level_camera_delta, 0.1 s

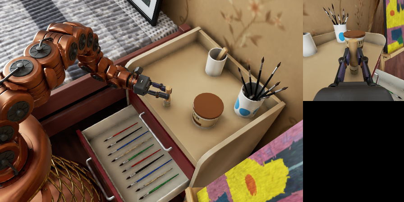R 73 950 686, 93 0 -36, -36 -1 -93, 19. Camera 1369, 1 83 56, 100 -1 0

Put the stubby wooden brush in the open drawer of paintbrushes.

R485483493501501502481
